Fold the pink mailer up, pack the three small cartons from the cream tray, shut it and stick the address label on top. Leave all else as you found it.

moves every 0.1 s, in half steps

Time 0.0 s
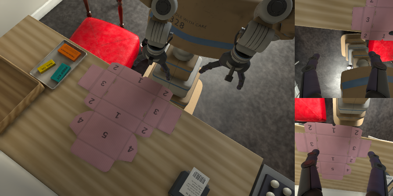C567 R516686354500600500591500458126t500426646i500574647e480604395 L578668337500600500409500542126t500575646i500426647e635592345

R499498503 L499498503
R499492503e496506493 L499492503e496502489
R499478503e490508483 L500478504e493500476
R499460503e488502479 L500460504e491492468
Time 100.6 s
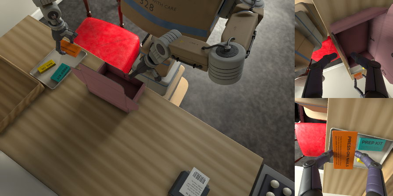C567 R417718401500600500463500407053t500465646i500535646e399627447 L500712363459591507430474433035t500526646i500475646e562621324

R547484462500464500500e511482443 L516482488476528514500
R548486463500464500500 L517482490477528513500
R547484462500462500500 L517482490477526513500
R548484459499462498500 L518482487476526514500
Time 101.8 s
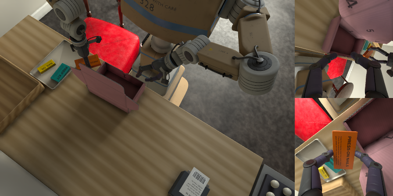C567 R445711377500600500541500409053t500465646i500535646e412619414 L509701354435576496424435504035t500526646i500475646e583621317

R538494474499470498500 L513484490482522513500e561530486
R521496488 Le535518494
hold
R499498503500500500500
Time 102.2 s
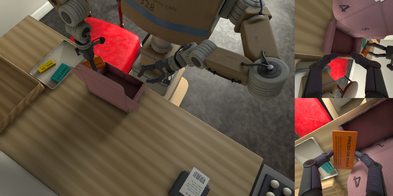C567 R449710374500600500549499413053t500465646i500535646e416619410 L510700353431573497428432513035t500526646i500475646e590624316

hold
hold
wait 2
R498498504 L500498504
hold
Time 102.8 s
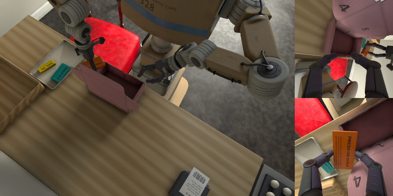C567 R448710374500600500550500413053t500465646i500535646e416619410 L510700353431573497428432513035t500526646i500475646e590625316

hold
hold
R521498488500486500500 L507490496490512506500
R541500475500470500500 L511484491481522511500
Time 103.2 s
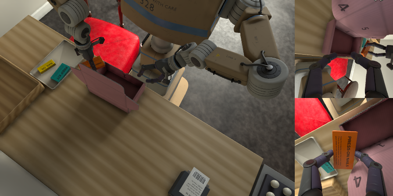C567 R449711373501600500552500415053t500465646i500535646e416619409 L510700353431572497429432517035t500526646i500475646e592626315

R553502468501462502500 L517482486476528514500
R553504468500462500500e548500454 L515482487476528514500
R551508469498462501500e548496459 L510480485476528514500
R552510470497462499500e549502461 L507480484476528514500
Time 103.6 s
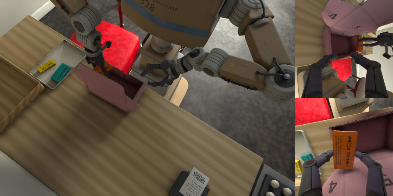C567 R460712366500600500573500432053t500465646i500535646e426618400 L512696350424565500441431541035t500526646i500475646e608633316

R550510471499462498500 L506478483476528514500
R547508473500466500500 L503476482477528516500
R530504483498478501500 L501476481475530517500
R511500496 L498476480476528514500
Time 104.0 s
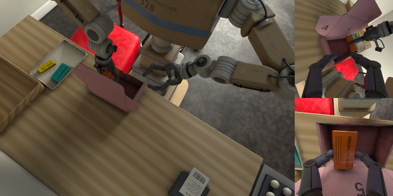C567 R469714361499600500587501450053t500465646i500535646e434619394 L513692346418557505458434563035t500526646i500475646e620636320

L494476478476528514500
L492474477476528514500
L492474477476528514500
L491472475476528514500
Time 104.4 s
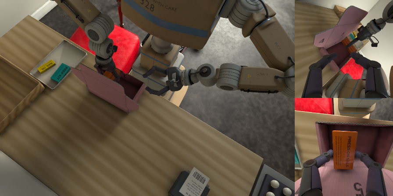C567 R469714361500600500587500450053t500465646i500535646e434620394 L512687341415550513479444580035t500526646i500475646e625636322

L488472475476528514500
L484470472476528514500
L482472473476528514500
L483472475476528514500
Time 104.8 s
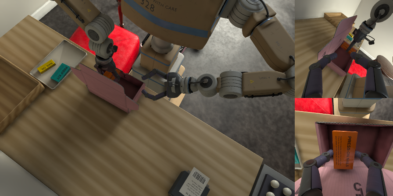C567 R469714361500600500587500450053t500465646i500535646e434620394 L509681335413545522501457590035t500526646i500475646e624635321

Re502500499 L483472475477528513500e479480491
L482470476477526513500e464448489
L481470474478526515500e440408488
R499498503 L484470472476526514500e427396493
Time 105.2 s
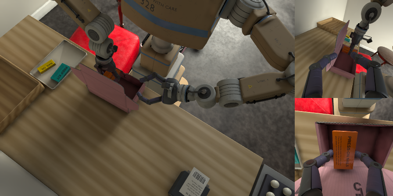C567 R469714360500600500587500450053t500465646i500535646e434619394 L505676330414540532523473594035t500526646i500475646e617625319

L487472468475528512500e426416499
L486472471476528514500e431448500
L484472472477526513500e439474498
L489480485486516508500e464492497
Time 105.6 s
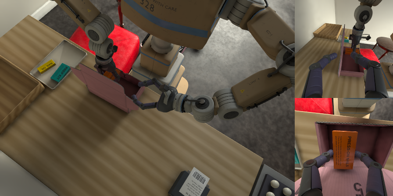C567 R469714360500600500587500450053t500465646i500535646e434619394 L503670323418539542542492590035t500526646i500475646e604611319

L495490496495506503500
hold
hold
hold
hold
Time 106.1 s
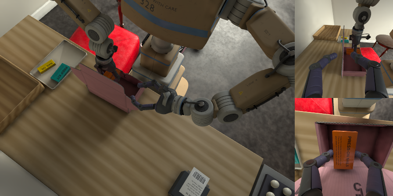C567 R469714360500600500587500450053t500465646i500535646e434619394 L502669322419539543545495589035t500526646i500475646e602611319

hold
L499498505
R498498504
L498496504
hold
